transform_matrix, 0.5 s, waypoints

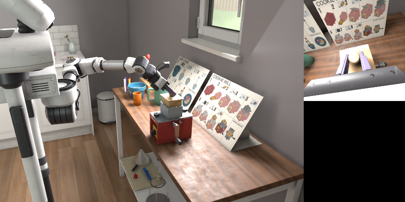R 770 107 250, 71 -2 -70, -3 -100 0, 31. Base. Camera 221 -988 716, 34 86 -39, 93 -38 -1
matrix: 0.700 -0.029 0.714 0.770 -0.018 -1.000 -0.023 0.107 0.714 0.003 -0.700 0.250; gripper: 0.031
base: 0.000 0.000 0.000

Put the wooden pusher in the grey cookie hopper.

matrix: 0.694 -0.026 0.720 0.768 -0.018 -1.000 -0.018 0.104 0.720 0.000 -0.694 0.251; gripper: 0.000
